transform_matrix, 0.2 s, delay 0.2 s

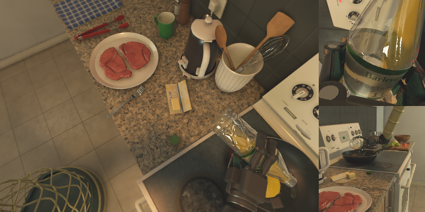R 509 -922 165, 96 -22 -15, -10 24 -97, 75. Camera 367 -698 664, 37 12 -92, 23 -97 -3
matrix: -0.253 -0.100 0.962 0.509 -0.945 0.240 -0.224 -0.922 -0.209 -0.966 -0.155 0.165; gripper: 0.075

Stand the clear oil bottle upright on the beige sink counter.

matrix: -0.261 -0.198 0.945 0.532 -0.964 0.008 -0.264 -0.914 0.045 -0.980 -0.193 0.176; gripper: 0.069
